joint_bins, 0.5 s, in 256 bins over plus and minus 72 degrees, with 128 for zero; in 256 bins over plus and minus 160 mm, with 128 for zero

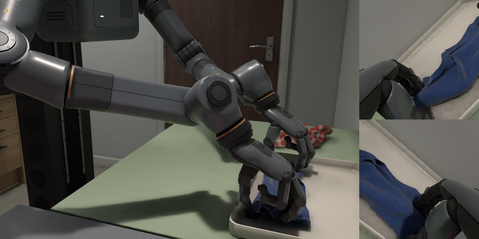R joints 16 51 -42 97 22 -49 47, 586 -274 23, 0 0 -100, 100 3 0, 49, tips 17 14 123, 27 80 125, 6 80 125, -13 40 67. L joints 34 13 -57 77 6 -61 56, 598 -42 22, -1 -1 -100, -98 19 0, 43, tips 17 -17 123, 26 -77 125, 6 -77 124, -13 -40 66. Torso joints 724. Base. Camera 641 -837 333, -36 90 -26, 93 37 0

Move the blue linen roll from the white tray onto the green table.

128 127 127 125 127 130 128 132 128 127 129 128 128 128 128 128 128 128 128 128 128 127 128 125 128 130 128 118 128 129 128 128 128 128 128 128 128 128 128 128 128 128 128 128
